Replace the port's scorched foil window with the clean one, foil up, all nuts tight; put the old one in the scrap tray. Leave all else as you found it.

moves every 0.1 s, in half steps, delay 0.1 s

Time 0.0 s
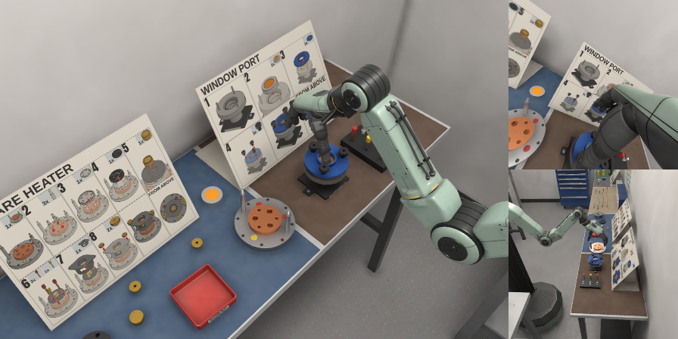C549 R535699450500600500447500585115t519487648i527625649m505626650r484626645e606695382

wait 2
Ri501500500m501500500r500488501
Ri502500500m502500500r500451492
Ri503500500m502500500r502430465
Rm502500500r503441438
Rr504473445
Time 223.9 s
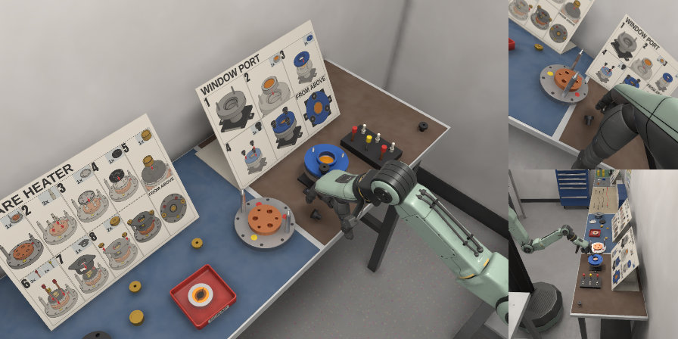C549 R549738423500600500436500577077t519489648i519620650m508552590r487548580e635713354

Rt500509500i500491500
Rt500506500i500491500
Rt500503498i500490500
Rt500503498i500490500
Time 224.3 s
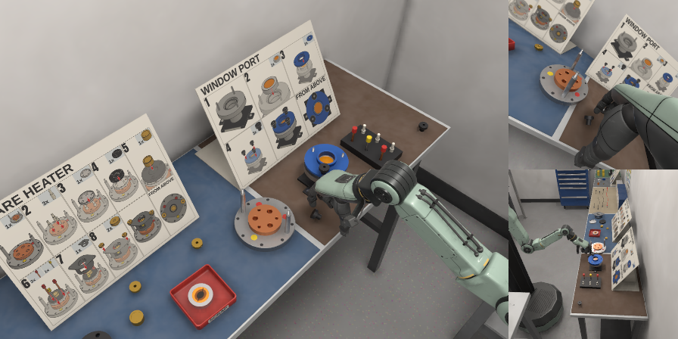C549 R549738423500600500436500577058t520502650i520607650m508552590r487548580e635713354

Rt500506500i500489500
Rt500509500i500489500
Rt500510500i500489500
Rt500511500i500489500
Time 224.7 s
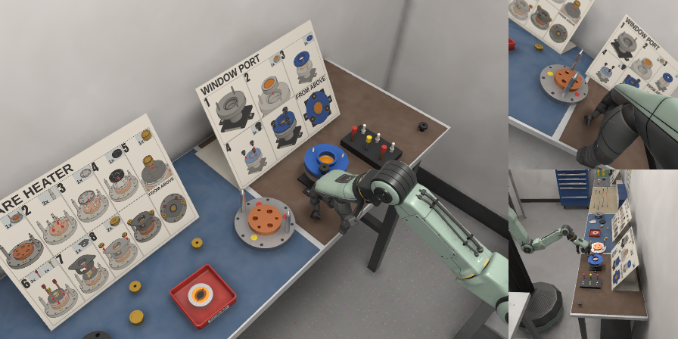C549 R549738423500600500436500577044t520509649i520594650m508552590r487548580e635713354

Rt500511500i500495500
Rt500511500i500496500
Rt500505500i499500500
Rt500501500i500494500m500501499r500500499
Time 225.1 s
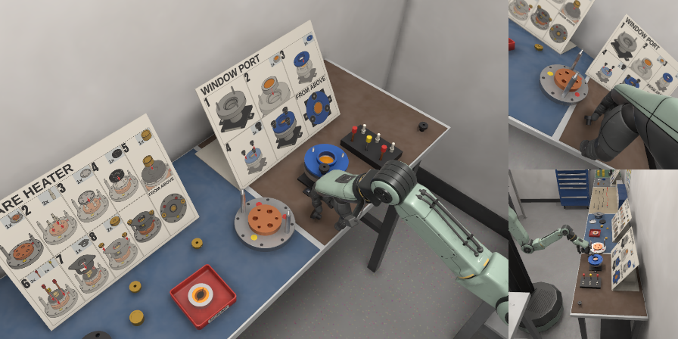C549 R549738423500600500436500577027t519523649i520587650m508552590r487548580e635713354

Ri500499500m500501500r500501500
Rt500503500i500499500
Rt500503500i500498500
Rt501508499i501491499m500500498r500500498
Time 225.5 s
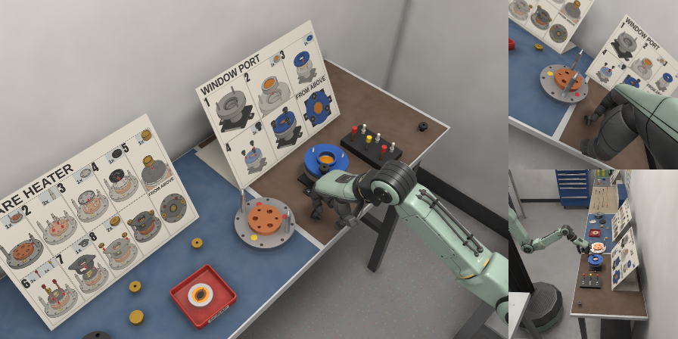C549 R549738423500600500436500577026t519524649i520585650m508553589r487549580e635713354

Rt500502500i500499500m500500501r500499500
R500500500500502500500t500501500i500503500m500500501
R497500503501514497500i499505500r500500501
R492500506504526494500
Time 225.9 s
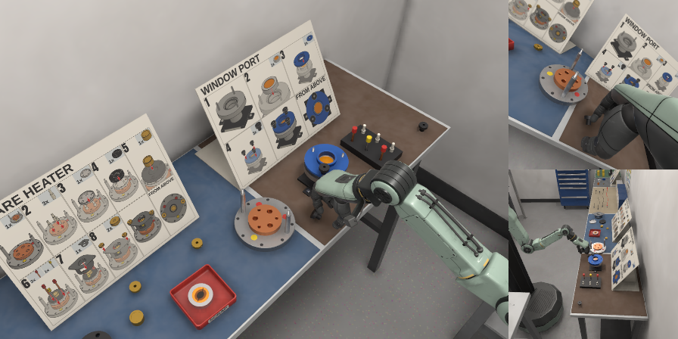C549 R549738423500600500438500578021t520527649i520584650m508553590r487548579e635713354

R488498507505532491500
R490500507505534491500
R490498507503534492500
R490500507503534492500
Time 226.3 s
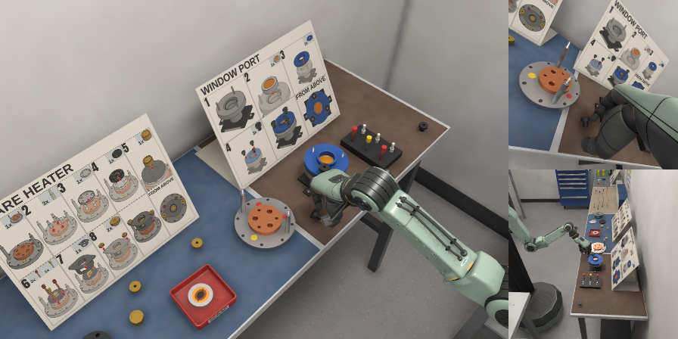C549 R547738425506600503459500591022t520527649i520585650m508553590r487549580e629712355

R488498507503534492500
R490498507503534492500
R490498507502532490500
R491500509502532490500
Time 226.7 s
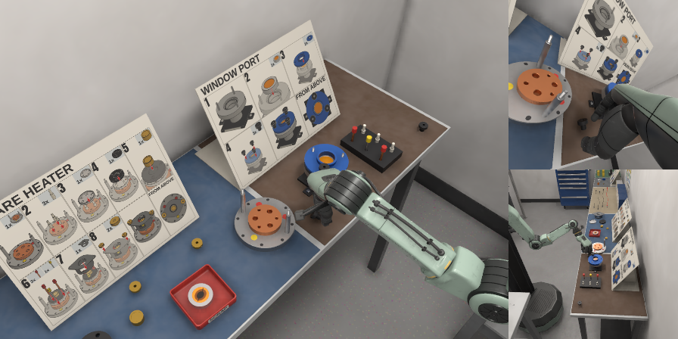C549 R545738426512599502484500599022t520527649i520585650m508553590r487549580e621709358

R489498509500534491500
R489498509500534491500
R489498509499532492500
R491500509499532492500
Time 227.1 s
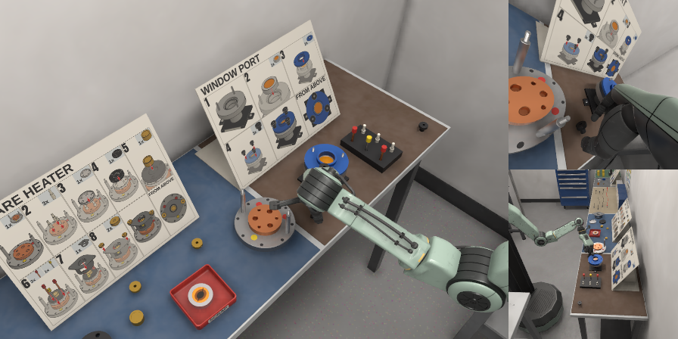C549 R543738428519598498510500600022t520527649i520585650m508553590r487549580e610704362

R492502508499530492500
R495506509499524492500
R495508509499522492500
R495508509498520495500
